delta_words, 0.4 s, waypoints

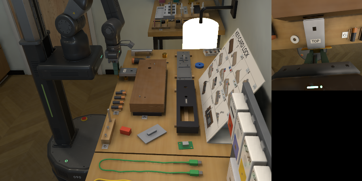R -148 671 1175, -1 100 0, -12 0 -99, 24. Camera 721, -4 56 83, 100 8 0

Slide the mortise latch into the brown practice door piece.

R right 6 near 1 tipaway 0 close 11
